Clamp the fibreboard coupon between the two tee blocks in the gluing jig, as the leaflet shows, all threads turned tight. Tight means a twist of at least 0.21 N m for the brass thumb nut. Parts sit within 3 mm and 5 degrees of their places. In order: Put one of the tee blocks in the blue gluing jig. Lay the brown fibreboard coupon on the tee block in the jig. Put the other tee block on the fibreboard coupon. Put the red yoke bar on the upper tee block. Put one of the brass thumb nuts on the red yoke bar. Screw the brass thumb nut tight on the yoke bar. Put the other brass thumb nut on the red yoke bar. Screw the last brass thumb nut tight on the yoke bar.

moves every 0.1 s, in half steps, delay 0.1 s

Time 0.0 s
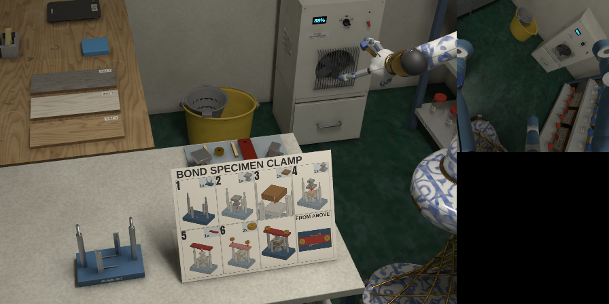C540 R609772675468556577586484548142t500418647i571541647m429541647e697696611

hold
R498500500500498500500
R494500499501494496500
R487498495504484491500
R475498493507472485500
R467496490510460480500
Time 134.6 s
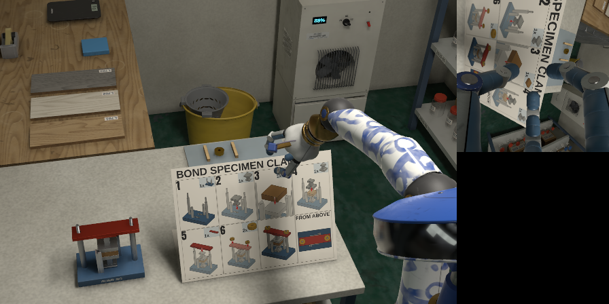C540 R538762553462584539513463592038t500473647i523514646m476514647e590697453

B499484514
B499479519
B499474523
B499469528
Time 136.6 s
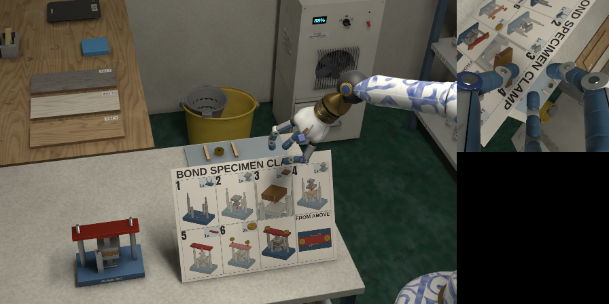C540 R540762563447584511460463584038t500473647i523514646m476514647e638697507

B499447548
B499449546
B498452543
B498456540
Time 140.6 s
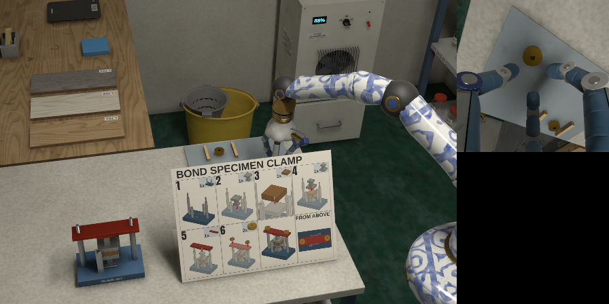C540 R546826632500600500403500477039t500473647i523514646m476514647e611740589

hold
hold
R505516495500500498500
R510532490
R511540488
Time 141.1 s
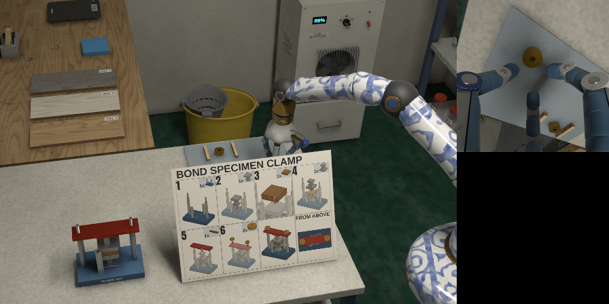C540 R546828631500600500403500477039t500473647i523514646m476514647e611741589

R510538492
R505534497
R502526500
R500514500
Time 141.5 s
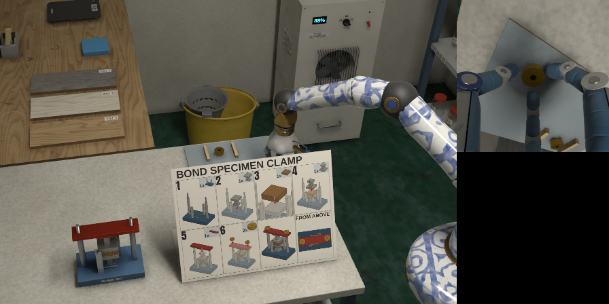C540 R548836629500600500403500477039t500473647i523514646m476514647e611741589

hold
R500500500
R500500500t500503500i498499500m503498500
Rt500506500i496498500m505497500
hold
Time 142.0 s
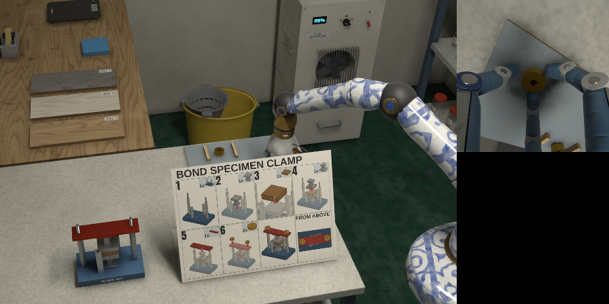C540 R548838629500600500403500477038t500473647i523513646m477514647e610742590

Rt500506500i496498500m505497500
Rt500506500i496498500m505497500
Rt500500499i496497500m500499499
Rt500503498i497498498m505497497
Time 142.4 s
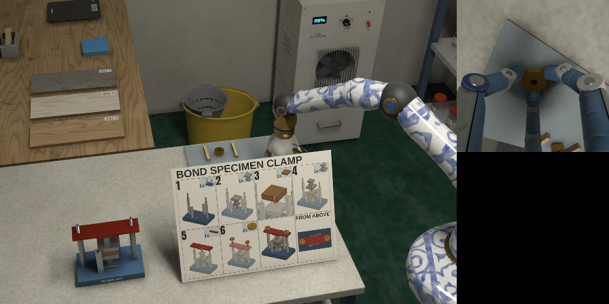C540 R548838630500600500403500477028t500479647i519512647m481511648e610742590

Rt500507496i493496496m509494495
Rt500508497i493496496
hold
hold
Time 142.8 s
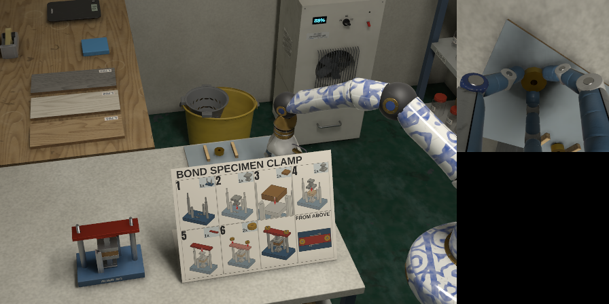C540 R548838629500600500403500477026t500480646i519511646m482511646e610742590

R500476500
R500448500
R500418500
R500402498
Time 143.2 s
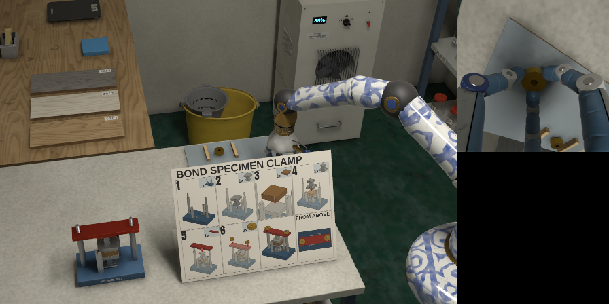C540 R548833630500600500403500477026t500480646i519511646m482511646e611740589

R500392498t500508497i491494496m510495496
R501388496t500509497i490494495m511494495
R499388494500498500500i489493495m512494495
R498390487500494500500
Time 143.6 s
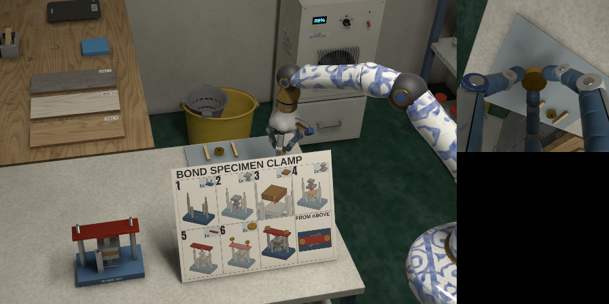C540 R548811629500600500403500477026t500480646i519511646m482511646e614732585

R498392479498488500500
R496394469498484498500t500509496
R492400456500478498500
R491406441500470500500
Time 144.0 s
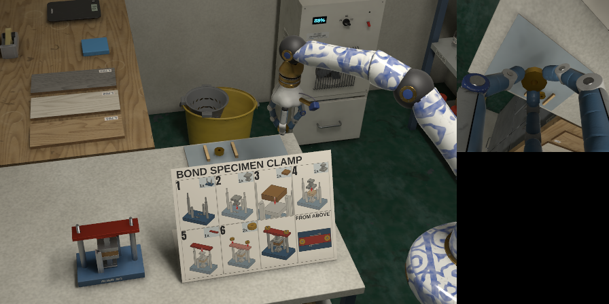C540 R547788625500600500405500470025t500480647i519511646m482511646e616727581

R489418429500462500500
R487430418500456500500
R483444407500452498500
R485454401500448498500
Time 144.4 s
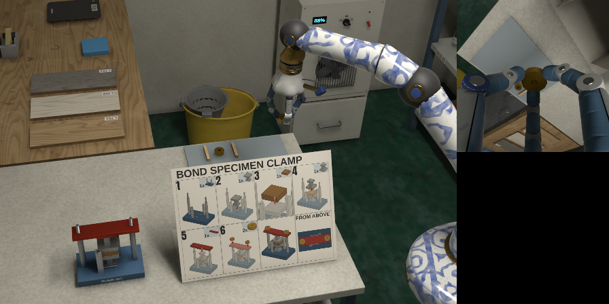C540 R545771611500600501416500446025t500480646i519511646m482511646e617721574

R484468395500446500500
R484480393498444500500
R484490393498444500500e505484473
R482496395500444500500e503488474
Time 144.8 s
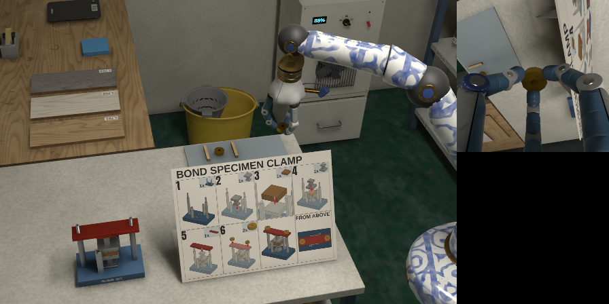C540 R542764590500600501442501418025t500480646i519511646m482511646e618715565

R484498395500444500500
R484500393500444500500
R484502395500446500500
R485502401500448500500
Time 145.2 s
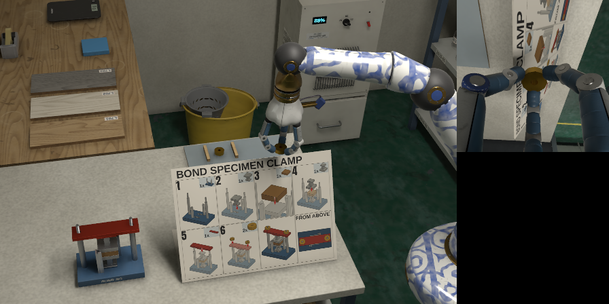C540 R538763568500600501480501402025t500480646i519511646m482511646e618713559

R489500422498458500500
R492500447498472500500
R495500475500486500500
R498500489
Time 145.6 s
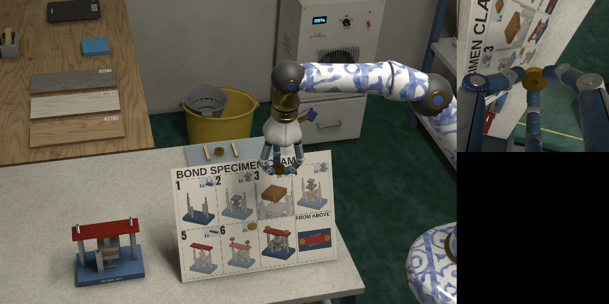C540 R536764551500600501510501401025t500480646i519511646m482511646e616713555

R500498498498500502500
hold
hold
R500500500
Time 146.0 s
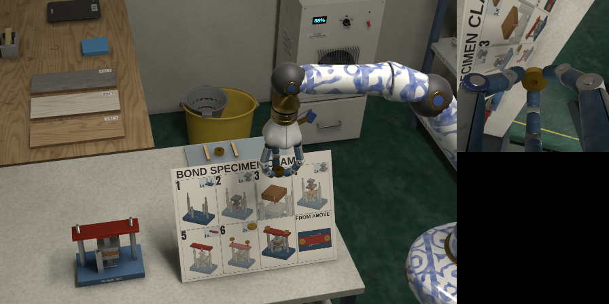C540 R536763550500600500512500401025t500480646i519511646m482511646e616713554

B500503497
B501508492
B502515485
Ri488494494m510493495 B502522478
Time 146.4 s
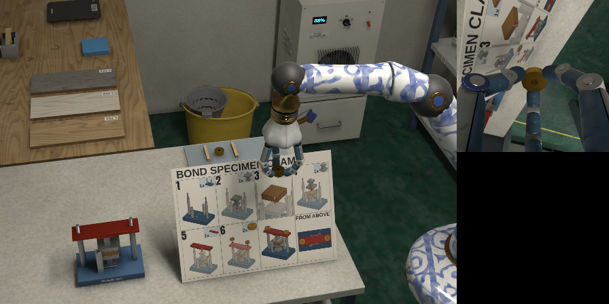C540 R535764550500600500511500401025t500480646i519511646m482511646e616713554

B503528472
B504533467
B504538461
B505544456
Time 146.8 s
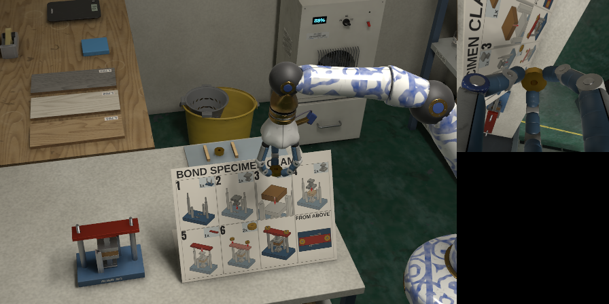C540 R534764550500600500502500400025t500480646i518511646m482510646e615713548

Ri489493495m512495495 B506548451
B507552448
B507555445
B508558442
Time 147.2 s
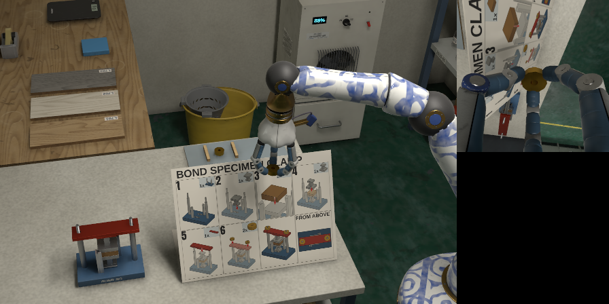C540 R533764551500600500488500401025t500481646i518511646m482511646e612713537

B508560440
B509561438
B509561438
B508561438
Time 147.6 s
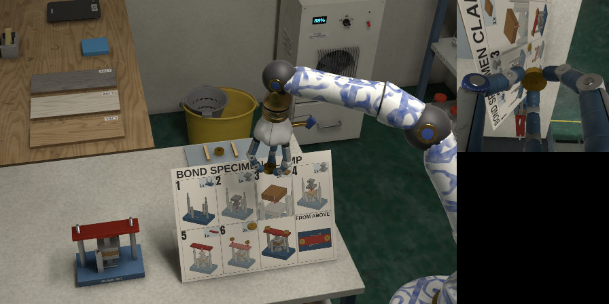C540 R531763552500600500470500405025t500481646i518511646m482511646e607713525

R500500500500500498500 B508560439
B508559441
B508556444
B507553446
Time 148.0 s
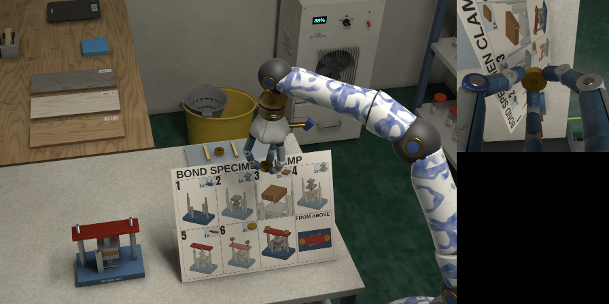C540 R530764554501600500454501411025t500481646i518511646m482511646e599713514

B506550450
B505546454
B505541459
B505536464
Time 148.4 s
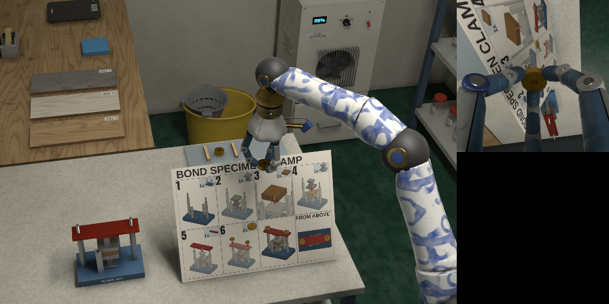C540 R529764555501600500442501419025t500481646i518511646m482511646e591713505

B504530470
B502524476
B501518482
B501512488
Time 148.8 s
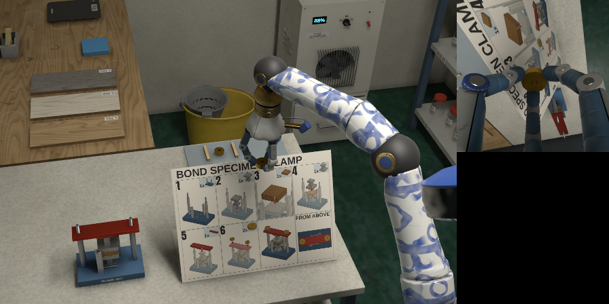C540 R528764556501600500435501424025t500481646i518511646m482511646e586713501

B501506494
B503506499
B506514500
B512525500
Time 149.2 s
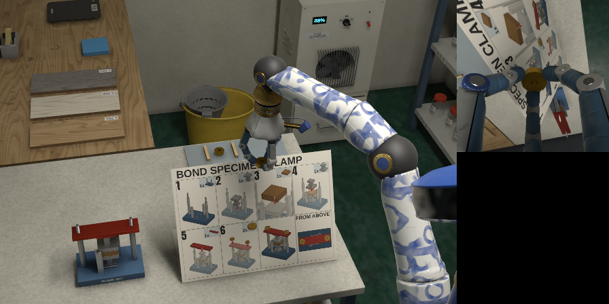C540 R527763556500600500434500425025t500481646i518511646m482511646e584713499

B517536500
B521544500
B524552499
B526557499
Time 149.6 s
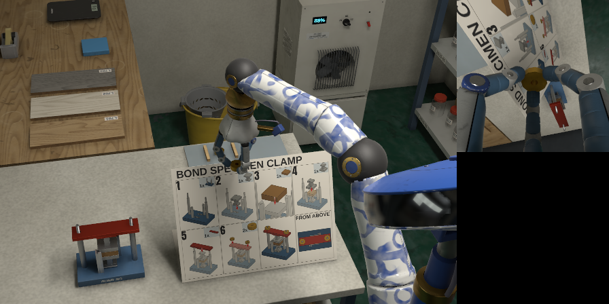C540 R510764553501600500434501425025t500481646i518511646m482511646e569713497

B528560499
B528561499
B528560499
B525555499
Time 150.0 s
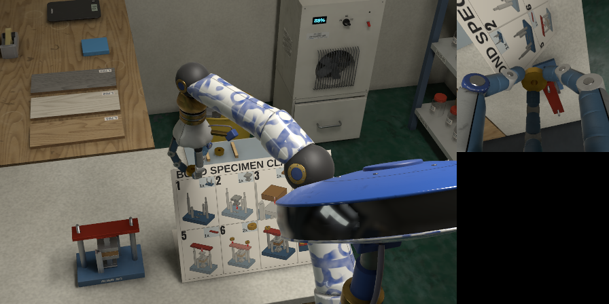C540 R483764548501600500434501425025t500481646i518511646m482511646e542713491

B523549500
B519541500
B514531500
B509520499
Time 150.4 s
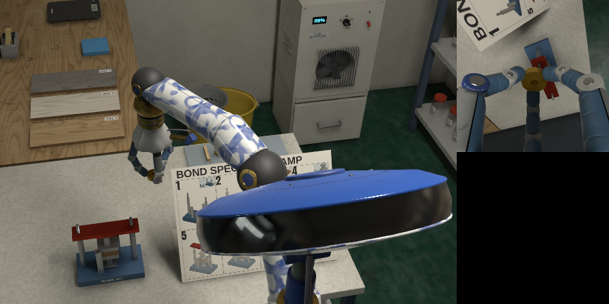C540 R462764544501600500434501425025t500481646i518511646m482511646e520713487

hold
hold
hold
hold
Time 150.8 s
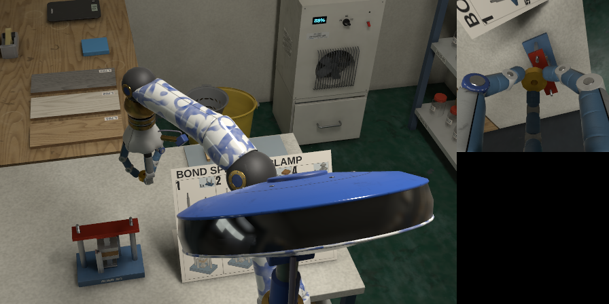C540 R459764543501600500434501425025t500481646i518511646m482511646e515713486

hold
hold
hold
hold
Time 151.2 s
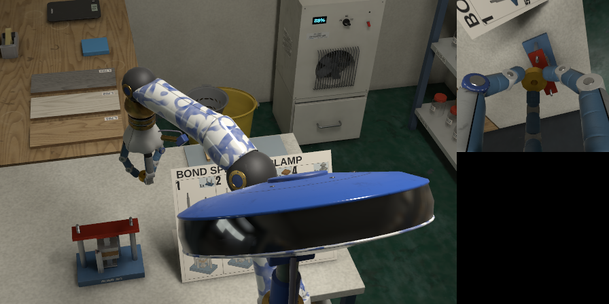C540 R459764543501600500434501425025t500481646i518511646m482511646e515713486

R492508498500490500500
R482518499500476500500
R470532498500464500500
R464542497500454498500
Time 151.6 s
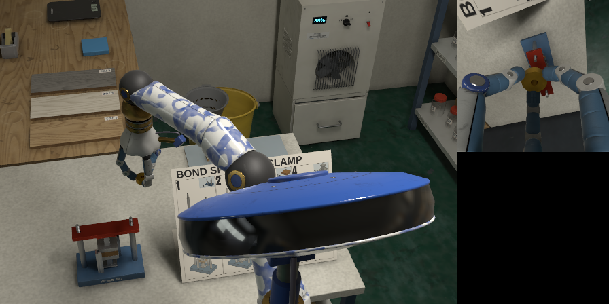C540 R456766543501600500443500418025t500481646i518511646m482511646e514714487

R462556497500448498500
R460568496502448500500
R466580495502456500500
R474586497502466500500
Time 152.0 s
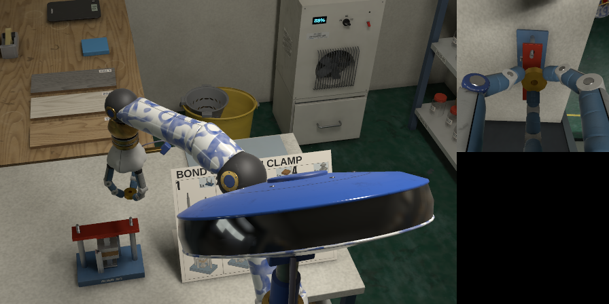C540 R448779542501600500476501403025t500481646i518511646m482511646e510718491

R484572499500480500500
R494552499
R500526500i489492494m512495495
R502508500502500502500
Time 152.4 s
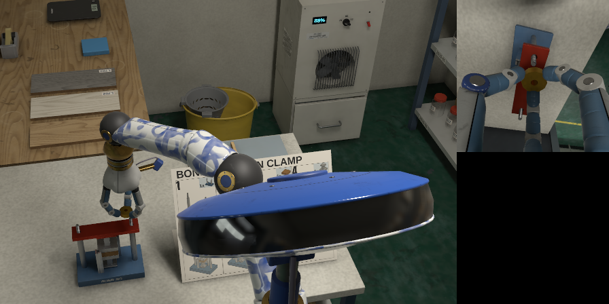C540 R445793542502600500488500401025t500481646i518511646m482511646e509722494

hold
hold
hold
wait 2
R507504503498500500500i488494495m511494496
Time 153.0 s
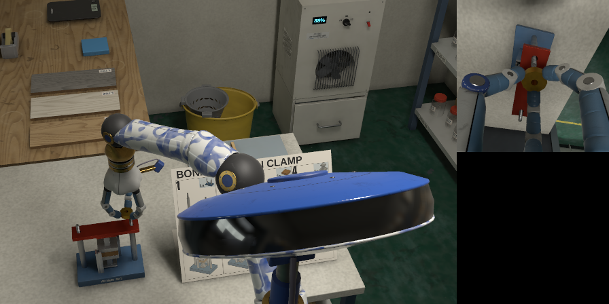C540 R445793542501600501488501401025t500481646i519511646m483511646e510722494

R515510507
hold
R504502501
hold
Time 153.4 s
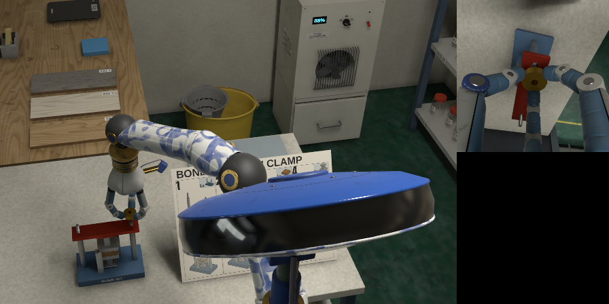C540 R447795543501600500488500401025t500481646i519511646m482511647e511722494

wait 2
R502500500
R502504502
R502506502
R500510500
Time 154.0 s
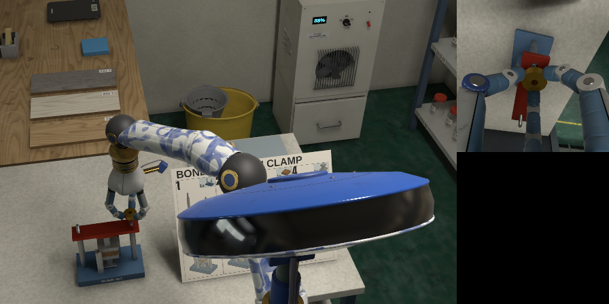C540 R447795543501600500488500401025t500481646i519511646m482511647e511722495

R500510500
R500512500
R500512500
R502512500
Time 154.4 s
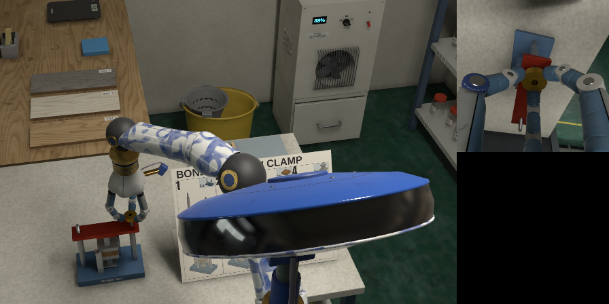C540 R447797543501600500488500401025t500481646i519511646m482511647e511722495

R502510500
R502510500
R500510500
R500510500
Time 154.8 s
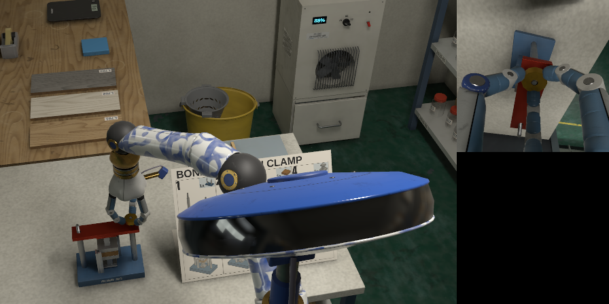C540 R447800543501600500488500401025t500481646i518511646m482511647e511723495

R500500500
hold
hold
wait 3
R502500500500508498500
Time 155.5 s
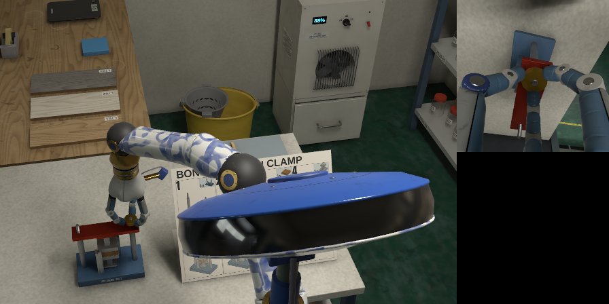C540 R447800543501600500488500401025t500481646i519511646m482511647e511723496

R502500500500548498500
R502500500500592500500
R502500500500616502500
R502500500498620502500t500508497i488494494m511493494
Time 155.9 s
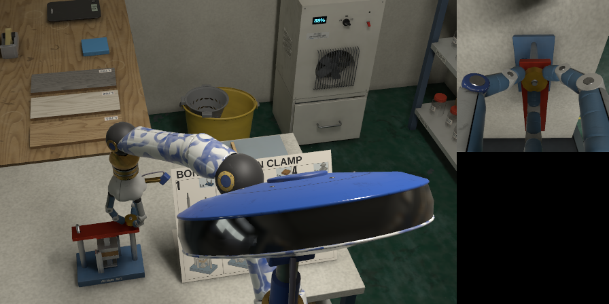C540 R447800543501600500456501410025t500481646i519511646m483512647e509722494

R502498500498620500500
R502500500498618500500
R500498500500618500500
R500498500500620502500
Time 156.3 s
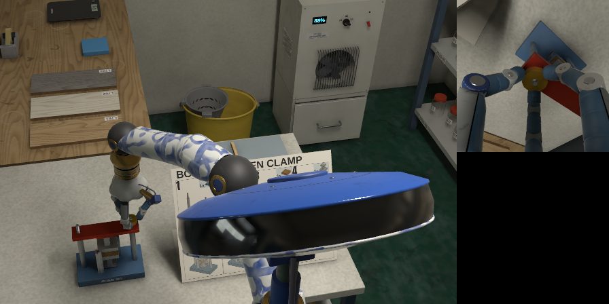C540 R448800543501600499403500475025t500481646i520511646m483512646e506720490

R500498500500620502500i486495494m509492495
R500498500498618502500
R498498500498618502500
R498498500500620502500
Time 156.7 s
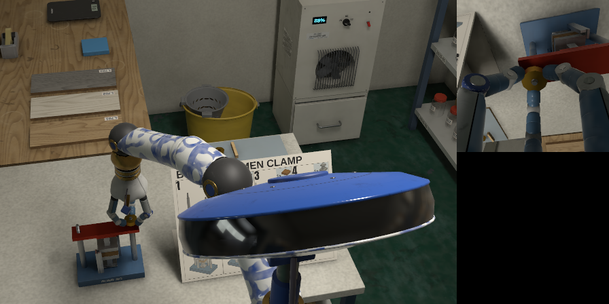C540 R448801542500600499418500558025t500480647i520511646m483511646e503718486

R498498500500620502500
R498498500500620502500
R498498502500618502500
R498498502500618502500
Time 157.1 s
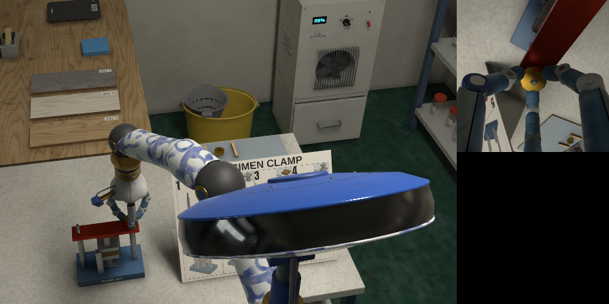C540 R448801542499600500491500600025t500480647i519511646m482510646e499717482

R498498502500620502500t501509496m511495495
R498498502500620502500
R498498502500618502500e483502491
R497498504500618502500
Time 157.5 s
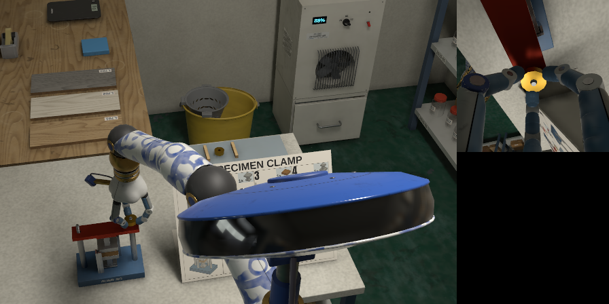C540 R447801542500600501570499571025t500480647i518511646m482510646e495717479

R499498504500620502500
R498498502500620502500t500506498i491495496m509496497
R498498502498618502500t500502499i497498499m503499499
R499498504498610502500t500499500i501500500m500499500
